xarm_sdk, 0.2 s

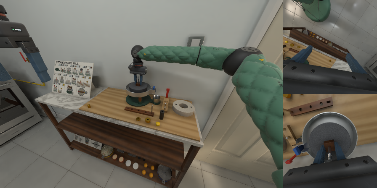R 797 72 157, -1 0 -100, 24 97 0, 30. L 376 347 354, 0 0 -100, 0 100 0, 110. Camera 150 10 446, 86 5 -51, 6 -100 0
right.set_servo_cartesian([796.9, 72.4, 157.1, 179.9, -0.5, 165.9])
right.set_gripper_position(233)
left.set_servo_cartesian([375.8, 346.6, 353.9, -179.9, -0.1, -180.0])
left.set_gripper_position(850)

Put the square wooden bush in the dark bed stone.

right.set_servo_cartesian([797.1, 72.3, 151.5, 179.9, -0.5, 165.9])
right.set_gripper_position(2)
left.set_servo_cartesian([375.7, 346.6, 353.9, -180.0, 0.0, -180.0])
